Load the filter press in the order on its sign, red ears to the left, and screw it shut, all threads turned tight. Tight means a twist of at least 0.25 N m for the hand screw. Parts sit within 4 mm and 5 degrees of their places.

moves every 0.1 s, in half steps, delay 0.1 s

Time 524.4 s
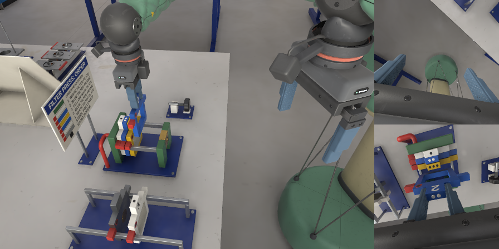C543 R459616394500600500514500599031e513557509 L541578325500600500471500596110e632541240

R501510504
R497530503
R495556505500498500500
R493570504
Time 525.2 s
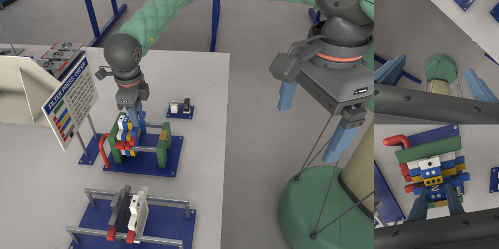C543 R456634394500600500513500599031e511565508 L541578325500600500471500596110e632541240

R497518503
R499506504500500500519
hold
R501498502
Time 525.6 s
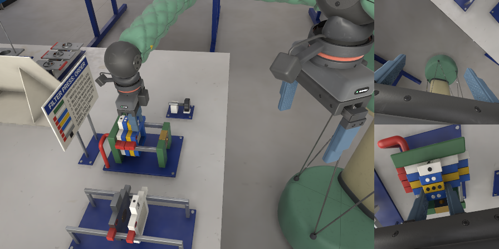C543 R455638394500600500513499599034e511568508 L541577325500600500471500596110e632541240

hold
R501494502
R501478502e499492489
R502458501
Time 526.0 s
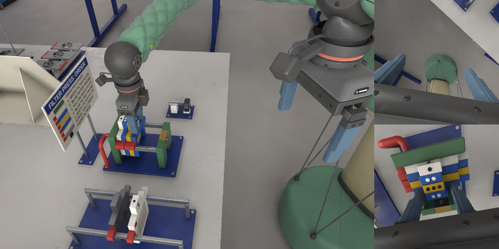C543 R455637394500600500513499599050e511568508 L541578325500600500471500596110e632541240

R504434485
R506426462
R510440426
R515470400
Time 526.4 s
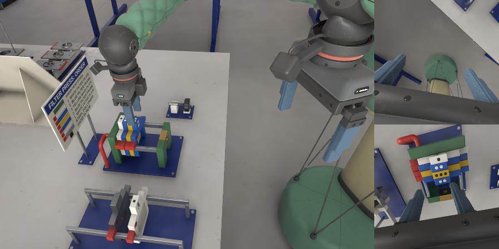C543 R456625389500600500513500599050e511562505 L541577325500600500471500596110e632541240

R519490385
R517496386e491502381
R519496387
R519496385
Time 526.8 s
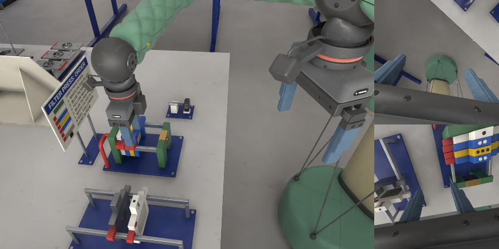C543 R459623365501600501513499599050e509560485 L540578324500600500471500596110e632541240

R518496389
R517498386498500501500
R515500394
R515502400
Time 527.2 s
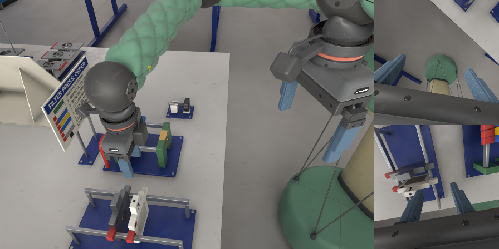C543 R462623342501600500513500599050e509561463 L541577325500600500471500596110e632541240

R513506425
R508510457
R505508483
hold
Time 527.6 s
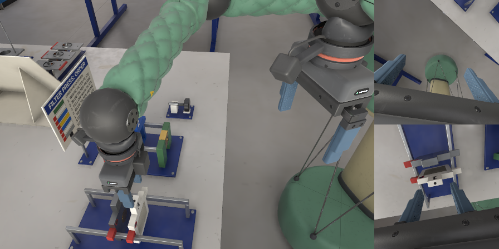C543 R464625327500600500513500599050e512563446 L541578325500600500471500596110e632541240

R501496502
hold
R502498501
R502510501
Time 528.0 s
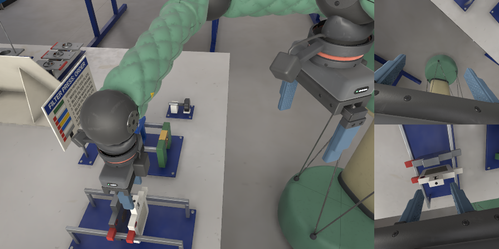C543 R464625327500600500513500599050e512563446 L541577325500600500471500596110e632541240

R501526502500502500500
R503542505
R503548505
R501542504
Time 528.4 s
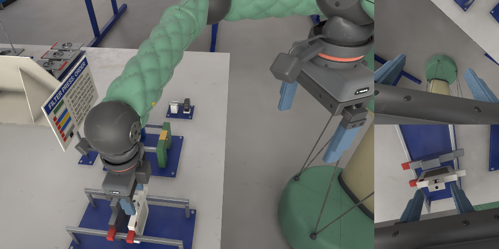C543 R464634327500600500514500599050e512568445 L541578325500600500471500596110e632541240

R501528502
R501514502
hold
hold
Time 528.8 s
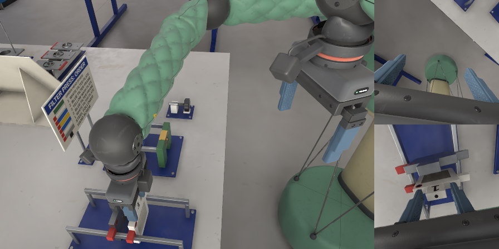C543 R464638327500600500514500599050e512570445 L541578325500600500471500596110e632541240

R501496502500500500460
R501496502500500500460
R501496502500500500460
R501496502499500502460
R503496503499500502490
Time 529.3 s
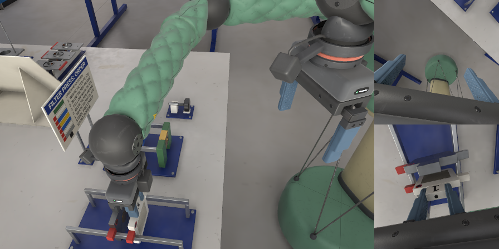C543 R464638327500600500514500599031e512570445 L541578325500600500471500596110e632541240

R503496503500500500490
R501494502500500500490
R501478502
R501456502
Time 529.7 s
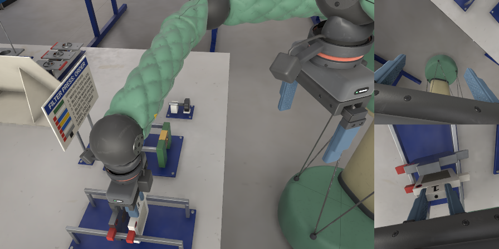C543 R464637327500600500514500599031e512569445 L541578325500600500471500596110e632541240

R501426502
R503404505
R502386509e509452484
R502386517e508450492
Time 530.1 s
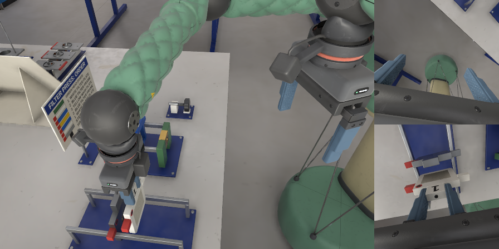C543 R464619328500600500514500599031e512560446 L541577325500600500471500596110e632541240

R500404546
R500422577
R496452605
R498474613
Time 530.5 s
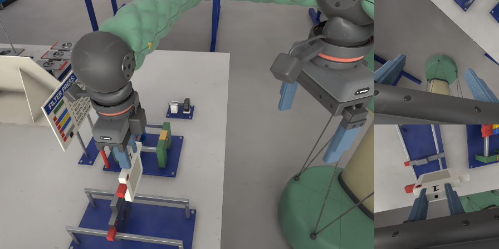C543 R464604341499600500514500599031e511551460 L541577325500600500471500596110e632541240

R497490617
R499496616
R499498616e499510595
R498498618e503506594
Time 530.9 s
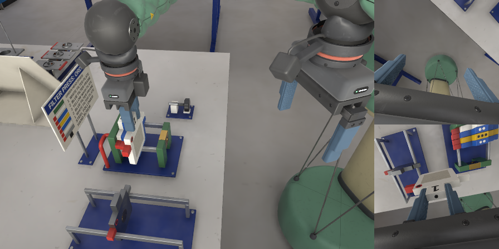C543 R463603362499600500514500599031e510551477 L541577325500600500471500596110e632541240

R498502618e506508591
R497512615
R498534599
R499550579
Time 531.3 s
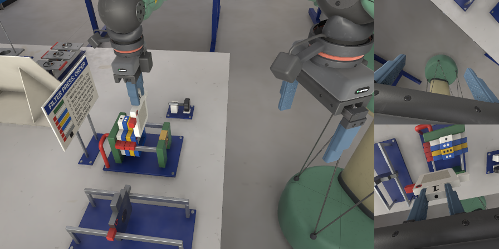C543 R462605385499600500514500599031e512551500 L541577325500600500471500596110e632541240

R501552548
R502540523
R503522505
hold
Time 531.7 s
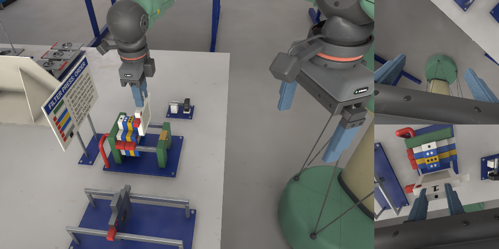C543 R462615393500600500514500599031e513557510 L541578325500600500471500596110e632542240

hold
hold
R499510502
R497530503
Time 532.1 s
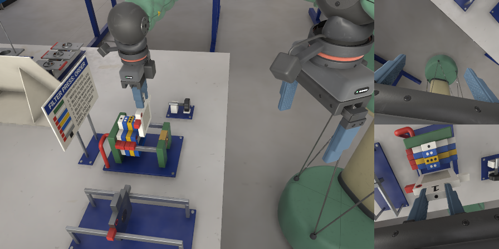C543 R462615393500600500514500599031e513557510 L541577325500600500471500596110e632542240

R493554502501500498500
R491568504e491540481
R491570504e492540483
R491562504e493532481
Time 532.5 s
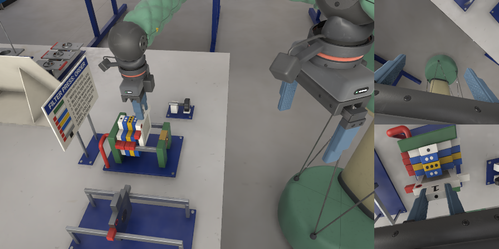C543 R460628393501600501514499599031e512562509 L541578325500600500471500596110e632542240

R493544504
R495530503
R497516503
R499508504500500500519
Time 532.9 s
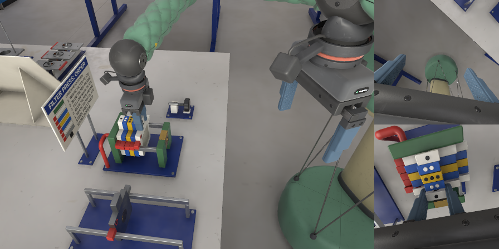C543 R459637394501600501514499599031e511567508 L541577325500600500471500596110e632542240

hold
R501498502
hold
R501494502
R501480502
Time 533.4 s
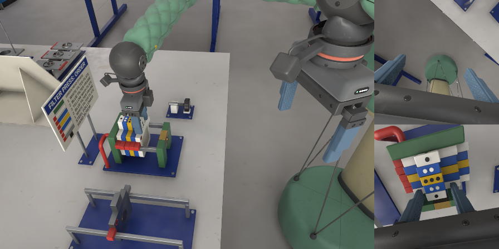C543 R458638394501600501514499599050e511567508 L541577325500600500471500596110e632542240

R500460500
R500436485
R499424466
R498440433
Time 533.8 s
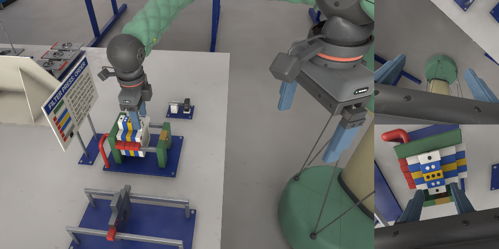C543 R458629392501600500514499599050e511563505 L541577325500600500471500596110e632542240

R496466403
R494488388
R492496388e490508373
R494498388498500501500e494510372
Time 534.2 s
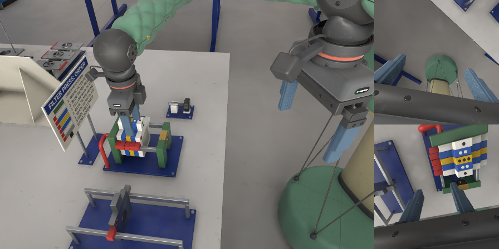C543 R457623372501600501514499599050e509561484 L541578324500600500471500596110e632542240

R494496388e499510367
R493496392
R494496388
R493500396
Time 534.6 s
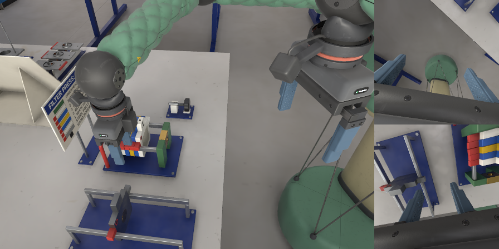C543 R455623351501600500514500599050e509561466 L541577325500600500471500596110e632541240

R494502403
R494508430
R498510456
R498506485
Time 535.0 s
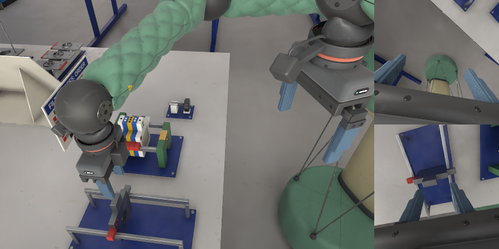C543 R453625330501600500514500599050e513564443 L541578324500600500471500596110e632541240

R501500498
hold
hold
hold
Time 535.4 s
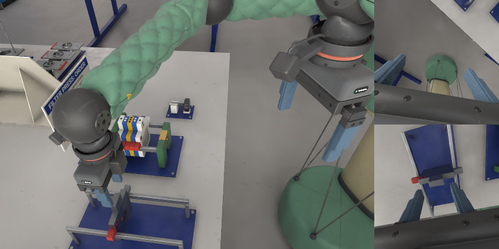C543 R453625329500600500514500599050e513565442 L541577325500600500471500596110e632541240

hold
R501510502
R503526505
R503542505
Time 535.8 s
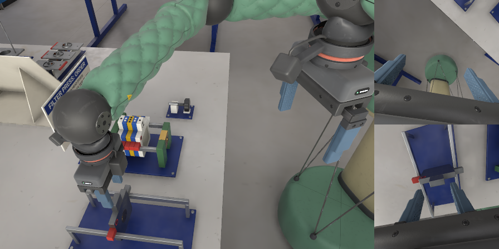C543 R453626328500600500514500599050e513565441 L541577324500600500471500596110e632541240

R501546502 L501498504499502502462
R502542501 L499502510497510503500
R503530503500498500460 L499508520493524509500
R503514505499498502460 L491518541486546515500
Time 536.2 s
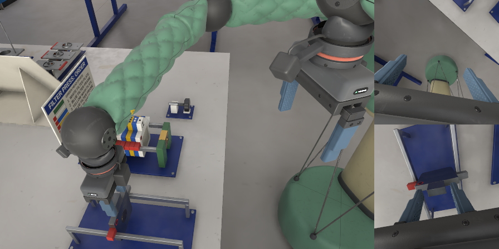C543 R453636329500600500514500599050e513570441 L540578325499600499473500596096e632541240

R501502504499500502460 L485528560480568521500e453508518
R501496502500500500460 L477540585472590526500e439504527
R501496502500500500468 L474548601467604528500e429508532
L471554610466606526500e421512538
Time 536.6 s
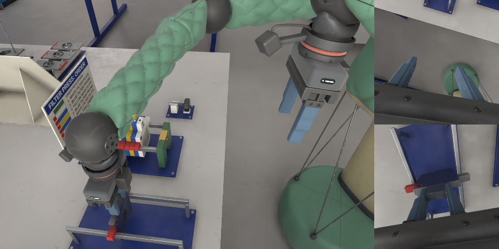C543 R453638329500600500513500599031e513571442 L536585339479597489527517595072e620541245

R501494502 L470556616464604525500e418516542
R501478502 L469554618464600523500e417518545
R502456501 L471556621464598523500e418520548
R502422501 L472556623466592524500e420520550
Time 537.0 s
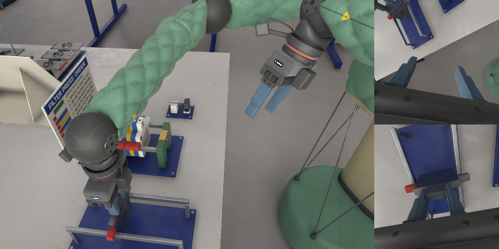C543 R453636329500600500513500599032e513570441 L530598362454588489576545546072e603542255

R505396504 L475556622466586524500
R506382510 L475556622466582524500
R505380518 L472562623466580526500e420528565
R509398544 L470564622465576528500e423522570
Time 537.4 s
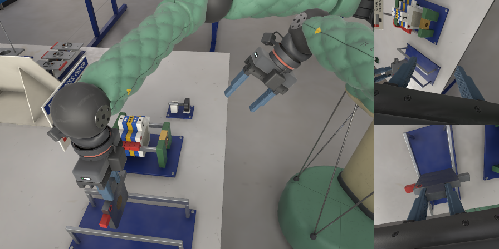C543 R453617330500600500513500599032e513559443 L524610387437578502577562484072e586545268

R515418573 L469564620465572530500
R518450598 L468562616464564532500
R521468612e486490604 L466566617464562534500
R522486616e488498604 L464568615461556537500
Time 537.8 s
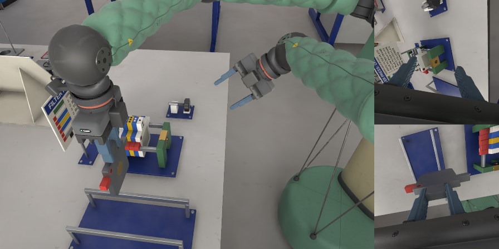C543 R456604342500600500513500599032e511553457 L518621408428568516548565441072e574548281

R524492615e493506608 L462568608459552543500
R525496613e498508605 L463568598457544544500
R524496615e502508604 L461568589456536546500
R523500612e506510599 L459564574454524545500
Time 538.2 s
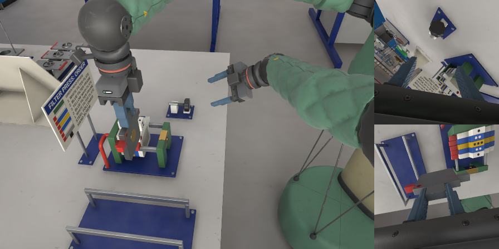C543 R461603368500600500513500599032e510551488 L510638432418551527499547411072e556553309

R523510610e508520598 L459560559453514543500
R520530593e507528579 L463548535457502536500
R518548576e507538566 L467540520461494529500
R512550541e500536529 L478526504470490517500
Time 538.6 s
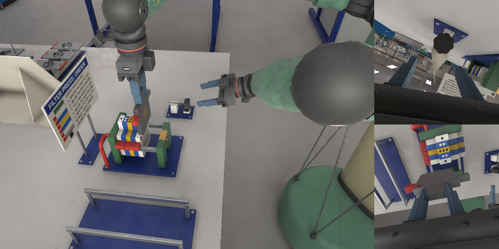C543 R464606387500600500513501599032e512553505 L502649443409536523482517403072e549554329

R506538516e496528505 L488514499481492507500
R504518501e495520495 L495504495491496504500
R504500499e496514493 L499498496498498501500
R504492499e496508491
